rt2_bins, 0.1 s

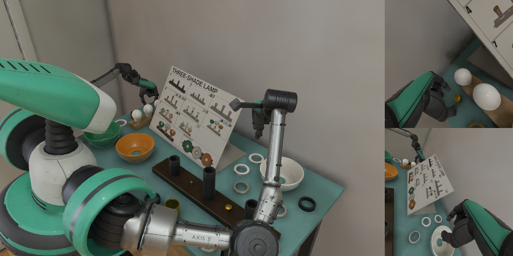R 540 -232 272, 10 10 -99, 70 70 14, 15, tips 15 26 124, 16 68 126, 7 44 74, -10 40 66, -21 39 59. L 651 454 51, 0 0 -100, -97 26 0, 23, tips 15 -20 124, 15 -73 126, 6 -43 75, -10 -40 66, -22 -39 60. Base. Camera -140 -652 823, 57 59 -57, 71 -70 -1

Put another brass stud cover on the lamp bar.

0 128 128 128 128 128 128 215 128 128 128 128 128 128 128 128 128 128 128 128 128 128 128 128 128 126 128 128 128 193 128 128 128 128 128 128 128 128 128 128 128 128 128 128 128 128 128 128
